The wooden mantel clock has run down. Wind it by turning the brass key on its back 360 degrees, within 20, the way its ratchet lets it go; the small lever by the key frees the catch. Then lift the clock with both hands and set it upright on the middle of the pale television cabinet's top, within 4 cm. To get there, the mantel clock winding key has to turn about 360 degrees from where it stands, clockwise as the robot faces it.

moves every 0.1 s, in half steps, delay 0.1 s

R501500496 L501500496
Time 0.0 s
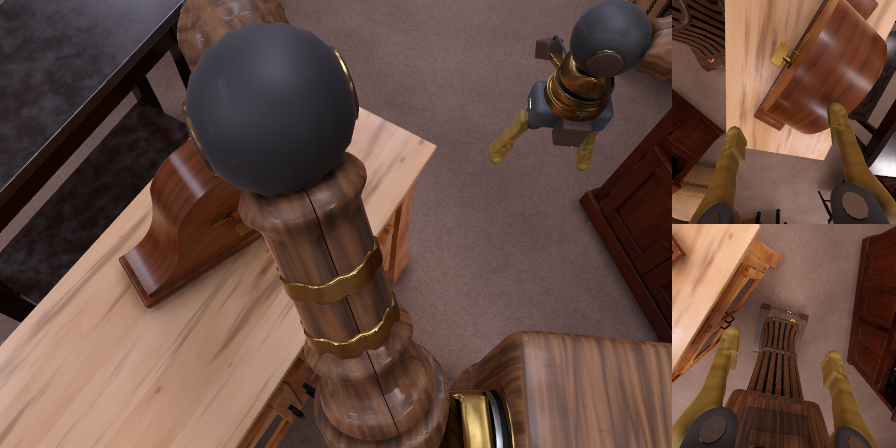C565 R569655347500600500599500489100e637593311 L471654355501600500401501510100e491559289

L499498494493498503500
L498498489484494509500
R501498496 L499500484470488517500
L498502475458482527500
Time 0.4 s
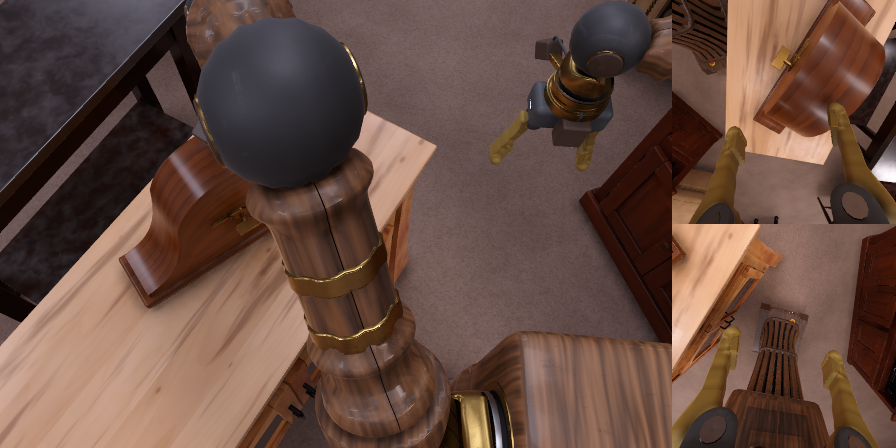C565 R569655347500600500599500490100e636593311 L470654354497600493400497507100e495560293

L500504469451478536500
L500504465447476543500
L501506464448478549500
L501508464449482554500
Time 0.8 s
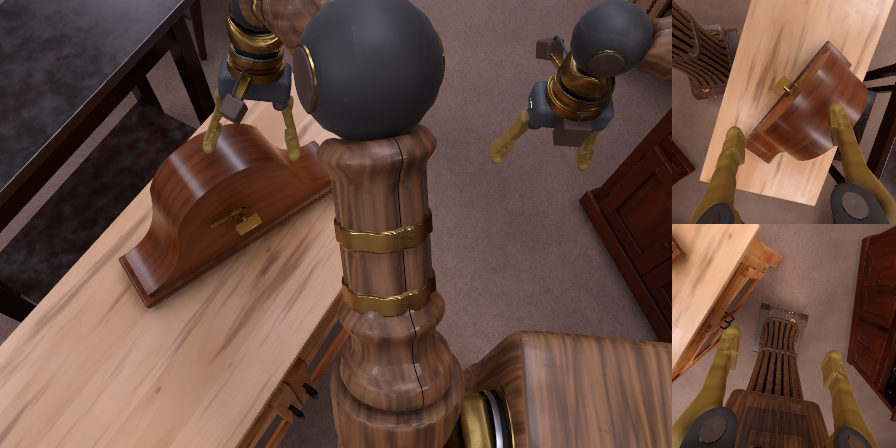C565 R569655347500600500599500489100e636593311 L470655350478590463403475498100e510567305

L501512464453486556500
L501512462456488559500
L501514462462492562500
L501514460464498564500
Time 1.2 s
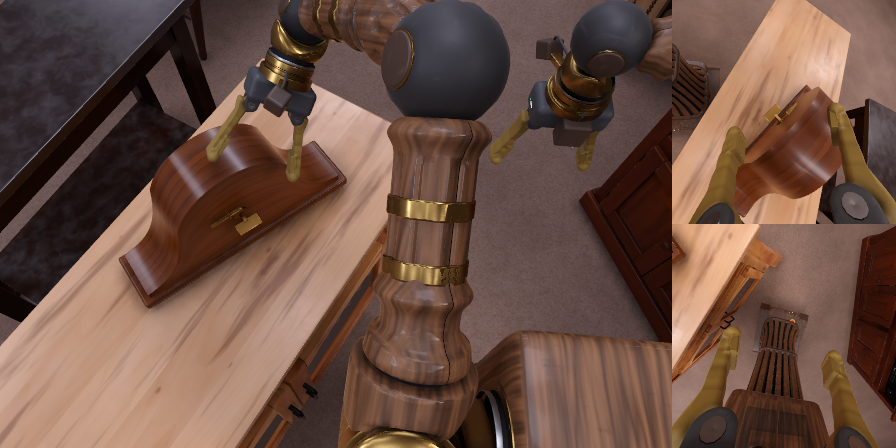C565 R569655347500600500599500490100e636593311 L470657344455566440417445501100e525580315

L503518462468504565500
L503518462470508566500e555606541
L503520462475514567500e537592533
L503520464477520567500e519584530
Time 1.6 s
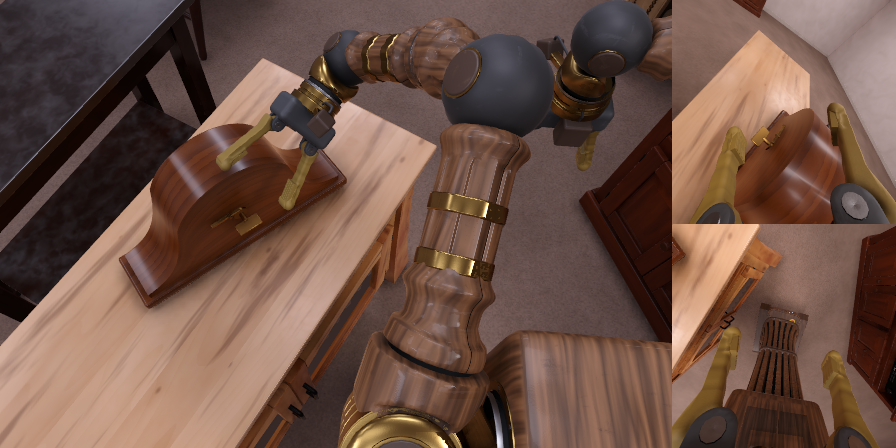C565 R569655347500600500599500490100e636593311 L471660338434533433444419516100e537593320

L503524464482528566500e513578527
L504524468484536564500e507578526
L504526470489542559500e508576522
L503528472492548555500e504578521
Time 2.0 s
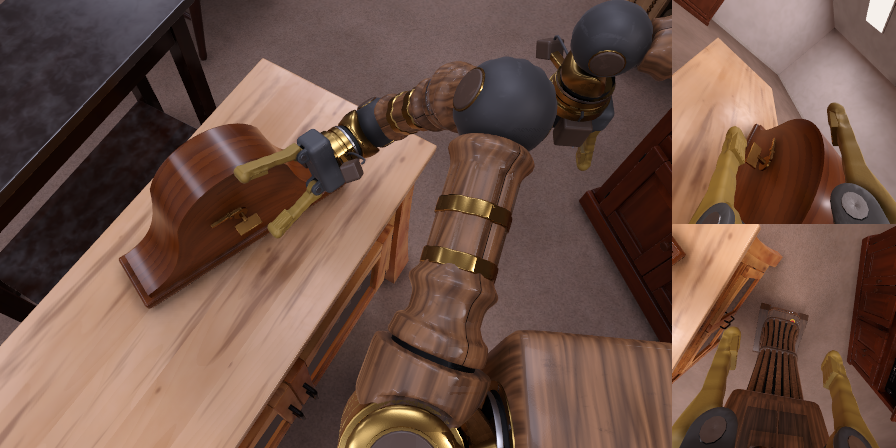C565 R569655347500600500599500489100e636593311 L471664333416498445481407531100e540602323

L503528472495552550500e498574520
L503528474496558544500e494574519
L502530478497562538500e488570518
L501530482498568530500e485572517
